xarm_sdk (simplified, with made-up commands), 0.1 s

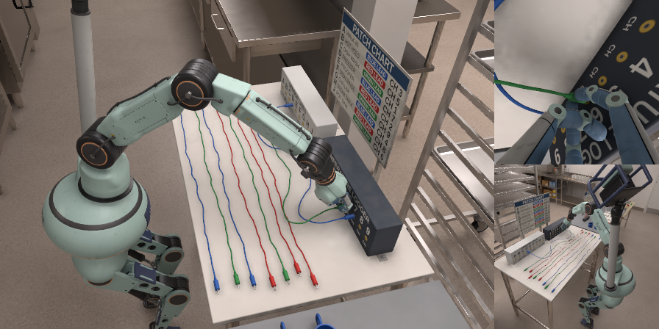R 612 -273 57, 43 1 -90, 90 4 43, 17, tips 0 28 103, 10 0 142, -11 -2 142. Base. Camera 131 -1050 1037, 18 71 -68, 97 -24 0
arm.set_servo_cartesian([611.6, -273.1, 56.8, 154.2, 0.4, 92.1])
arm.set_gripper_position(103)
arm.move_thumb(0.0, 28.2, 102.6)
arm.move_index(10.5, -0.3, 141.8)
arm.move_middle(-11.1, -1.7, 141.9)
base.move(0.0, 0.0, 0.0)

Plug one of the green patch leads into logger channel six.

arm.set_servo_cartesian([610.7, -273.4, 55.9, 154.2, 0.4, 92.0])
arm.set_gripper_position(14)
arm.move_thumb(0.0, 28.3, 102.5)
arm.move_index(-7.5, -0.1, 132.5)
arm.move_middle(6.4, -1.5, 133.0)
